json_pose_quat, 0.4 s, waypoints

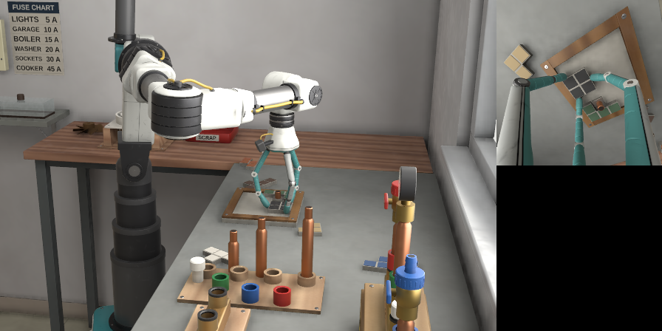R 352 -352 29, 1 1 -100, -16 99 1, 58, tips 0 -36 200, 28 16 200, -33 19 200. Base. Camera -22 -1926 645, 17 94 -30, 98 -18 0
{"arm": {"position": [0.352, -0.352, 0.029], "rotation": [0.004, -0.081, 0.997, 0.006], "gripper": 0.058, "thumb": [0.000, -0.036, 0.200], "index": [0.028, 0.016, 0.200], "middle": [-0.033, 0.019, 0.200]}, "base": [0.000, 0.000, 0.000]}

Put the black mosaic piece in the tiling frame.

{"arm": {"gripper": 0.077, "thumb": [0.000, -0.045, 0.201], "index": [0.037, 0.021, 0.201], "middle": [-0.040, 0.023, 0.201]}}
